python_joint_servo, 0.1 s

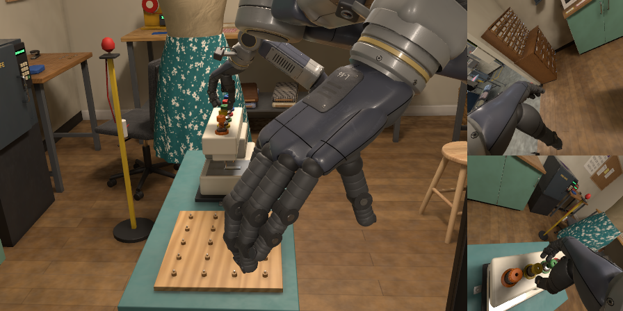R joints 69 40 -41 97 13 -91 25, 456 -510 271, 0 0 -100, 69 -73 0, 39, tips 14 20 124, 24 73 126, 6 74 125, -9 40 66, -21 39 59. L joints -3 105 73 106 -72 -99 -84, 379 469 451, 0 0 -100, -96 -29 0, 96, tips 15 12 123, 21 -106 124, 4 -106 125, -13 -107 122, -28 -104 102. Torso joints 674. Base. Camera 437 805 661, 0 -92 -39, -100 2 -4
right.servo_j([1.198, 0.692, -0.720, 1.694, 0.224, -1.597, 0.437])
right.gripper.move(0.039)
right.move_thumb(0.014, 0.020, 0.124)
right.move_index(0.024, 0.073, 0.126)
right.move_middle(0.006, 0.074, 0.125)
right.move_ring(-0.009, 0.040, 0.066)
right.move_little(-0.021, 0.039, 0.059)
left.servo_j([-0.055, 1.841, 1.280, 1.856, -1.261, -1.729, -1.458])
left.gripper.move(0.096)
left.move_thumb(0.015, 0.012, 0.123)
left.move_index(0.021, -0.106, 0.124)
left.move_middle(0.004, -0.106, 0.125)
left.move_ring(-0.013, -0.107, 0.122)
left.move_little(-0.028, -0.104, 0.102)
torso.move(0.674)
base.move(0.000, 0.000, 0.000)

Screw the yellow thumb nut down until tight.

right.servo_j([1.200, 0.751, -0.686, 1.712, 0.311, -1.648, 0.364])
right.move_thumb(0.015, 0.020, 0.124)
